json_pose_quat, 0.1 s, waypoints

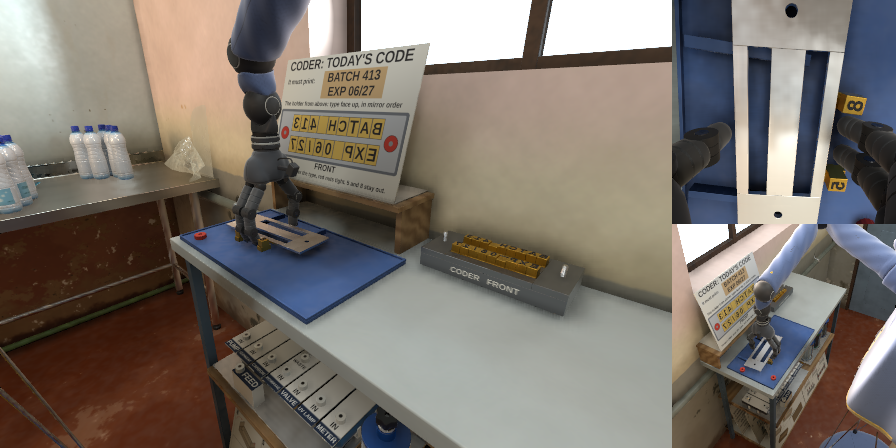R 649 49 34, 0 0 -100, -98 -20 0, 101, tips 0 -62 177, 15 60 178, -15 61 178. Base. Camera 313 -606 320, 58 73 -36, 78 -63 -2
{"arm": {"position": [0.649, 0.049, 0.034], "rotation": [0.000, 0.774, -0.633, -0.003], "gripper": 0.101, "thumb": [0.000, -0.062, 0.177], "index": [0.015, 0.060, 0.178], "middle": [-0.015, 0.061, 0.178]}, "base": [0.000, 0.000, 0.000]}

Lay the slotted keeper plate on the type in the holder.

{"arm": {"position": [0.649, 0.049, 0.035], "rotation": [0.003, 0.774, -0.633, 0.000], "gripper": 0.091, "thumb": [0.000, -0.056, 0.177], "index": [0.015, 0.055, 0.178], "middle": [-0.015, 0.054, 0.178]}}
